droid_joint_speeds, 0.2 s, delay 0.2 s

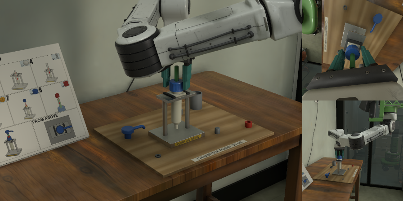R joints -62 73 87 108 -75 -98 16, 744 46 176, 0 0 -100, 87 50 0, 52. Torso joints 411. Base. Camera -343 849 663, 78 -51 -37, -55 -83 -1

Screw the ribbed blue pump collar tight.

[-0.01, 0.07, 0.05, 0.00, -0.05, 0.07, -1.99, 0.45, -0.002, 0.000, 0.000, 0.00]
